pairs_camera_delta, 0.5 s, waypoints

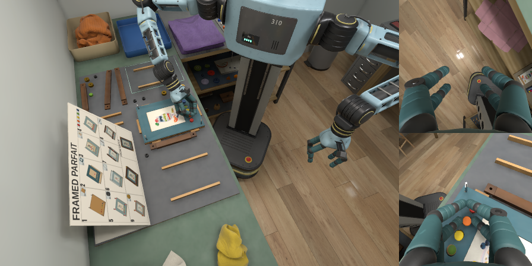R -37 -93 1011, 51 77 39, -65 64 -41, 0, tips 19 -5 130, 19 8 130, -19 18 131, -19 -12 131. L 430 88 782, -5 69 72, -97 -22 14, 56, tips 19 36 131, 19 -36 131, -19 -36 131, -19 36 131. Base. Camera 1636, -1 -54 -84

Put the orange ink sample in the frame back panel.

R: position x=+0 y=+2 z=+3 rotation rx=-0.1 ry=+0.0 rz=+0.0 thumb thumb_x=+0 thumb_y=+0 thumb_z=+0 index index_x=+0 index_y=-2 index_z=-1 middle middle_x=+0 middle_y=-4 middle_z=-1 ring ring_x=+0 ring_y=+3 ring_z=-1 | L: position x=+0 y=+0 z=+0 grip=+1 index index_x=+0 index_y=+0 index_z=+1 middle middle_x=+0 middle_y=+0 middle_z=+1 ring ring_x=+0 ring_y=+0 ring_z=+0 | base forward=+0 left=-1 turn_left=+0.0
